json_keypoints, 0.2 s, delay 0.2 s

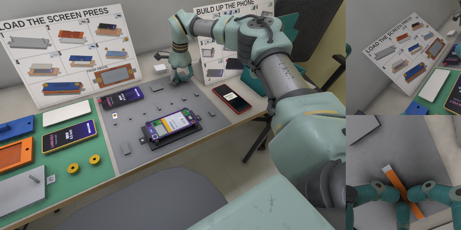R 629 -339 807, 0 0 -100, 50 -87 0, 12, tips 0 -14 132, 13 7 132, -12 7 132. L 503 277 1047, 75 -66 -6, -66 -75 -1, 142, tips 0 82 147, 71 -41 147, -71 -41 147. Base. Head -27 49. Camera 95 -35 1283, 58 -30 -76, -45 -89 0
{"right": {"points": [628.9, -338.8, 927.4, 621.1, -325.1, 807.3, 637.1, -353.1, 807.4], "thumb": [0.0, -14.2, 131.9], "index": [12.6, 7.1, 132.2], "middle": [-12.1, 6.7, 132.1]}, "left": {"points": [413.3, 355.9, 1053.8, 449.4, 215.9, 1045.9, 556.8, 337.3, 1047.2], "thumb": [0.0, 82.0, 146.6], "index": [71.1, -41.0, 146.5], "middle": [-71.1, -41.0, 146.5]}, "base": [0.0, 0.0, 0.000], "head": [-0.471, 0.855]}

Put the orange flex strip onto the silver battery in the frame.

{"right": {"points": [623.1, -334.8, 934.2, 615.8, -321.9, 814.2, 630.8, -348.1, 814.3], "thumb": [0.0, -13.5, 131.7], "index": [11.4, 6.4, 131.6], "middle": [-11.1, 6.3, 131.5]}, "left": {"points": [413.3, 356.0, 1053.7, 449.4, 215.9, 1045.8, 556.8, 337.4, 1047.2]}, "base": [0.0, -0.2, 0.000]}
